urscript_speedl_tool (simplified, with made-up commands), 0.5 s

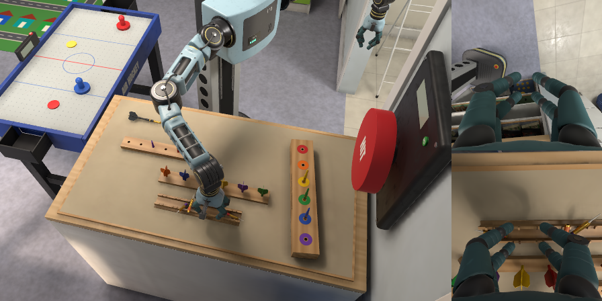R -49 1080 539, 0 100 0, -97 0 24, 39, tips 19 -28 131, 19 28 131, -19 28 131, -19 -28 131. L 616 1019 1315, -2 100 -2, 91 1 -41, 16, tips 19 16 131, 19 -16 131, -19 -16 131, -19 16 131. Base. Camera 1142, 0 81 58, 100 0 0

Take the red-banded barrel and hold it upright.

right: speedl(in_tool([0.001, -0.001, 0.044, 0.00, 0.00, 0.00]), a=5)
right: rq_move(165)
right: set_thumb([0.000, 0.000, 0.000])
right: set_index([0.000, 0.000, 0.000])
right: set_middle([0.000, 0.000, 0.000])
right: set_ring([0.000, 0.000, 0.000])
left: speedl(in_tool([0.000, 0.000, 0.000, 0.00, 0.00, 0.00]), a=5)
left: rq_move(218)
left: set_thumb([0.000, 0.000, 0.000])
left: set_index([0.000, 0.000, 0.000])
left: set_middle([0.000, 0.000, 0.000])
left: set_ring([0.000, 0.000, 0.000])
set_base([0.000, 0.000, 0.000])
